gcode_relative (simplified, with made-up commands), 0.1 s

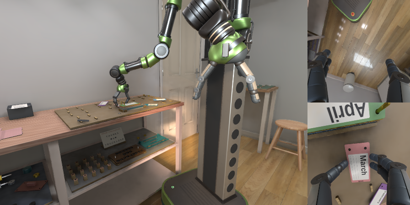R 418 -424 38, 21 4 -98, 96 16 22, 50, tips 0 -34 146, 12 33 147, -12 33 147. L 321 391 213, 0 0 -100, -58 82 0, 126, tips 0 75 145, 12 -74 147, -12 -74 147. Base. Camera 676 690 295, -42 -88 -22, -90 43 -3

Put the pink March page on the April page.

G4 P0
